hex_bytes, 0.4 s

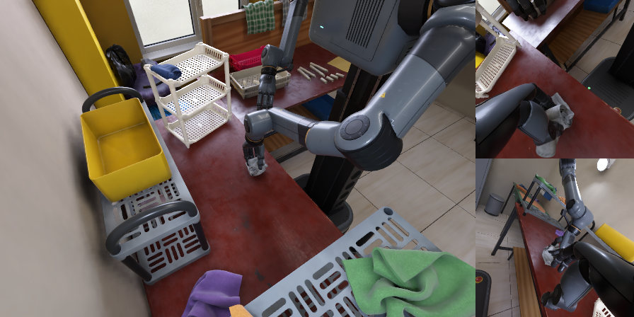R 111 611 815, -5 97 -25, -21 -25 -94, 52, tips 17 13 124, 27 81 125, 6 81 125, -16 81 121. L 59 693 576, 15 90 -41, 31 -44 -85, 8, tips 17 -32 123, 24 -56 124, 6 -57 124, -13 -52 121. Base. Camera 743, -2 75 66, 100 3 0

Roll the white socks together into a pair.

8008008008008008007508008008008008008008008008008008008007F475D7CC4987E4814FFF800800800800800800800800800800800800800800800
